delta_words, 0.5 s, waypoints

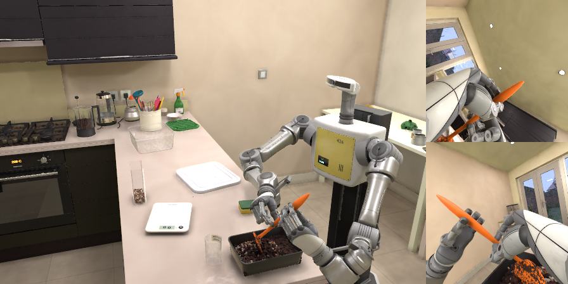R 188 641 964, 27 50 -83, -73 -45 -51, 0, tips 18 40 122, 20 62 124, 7 49 68, -11 46 60. L 239 568 950, -28 -44 86, 74 48 48, 7, tips 17 -41 132, 24 -64 134, 5 -64 135, -11 -63 131. Base. Camera 791, -1 34 94, 100 2 0

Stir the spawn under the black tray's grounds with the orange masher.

R right 74 up 15 away 30 tipaway 0t501513495i501487493m500500500r500500500 L right 75 up 15 away 30 tipaway 0 close 7t495470485i498519492m501508496r500507497 B500500500
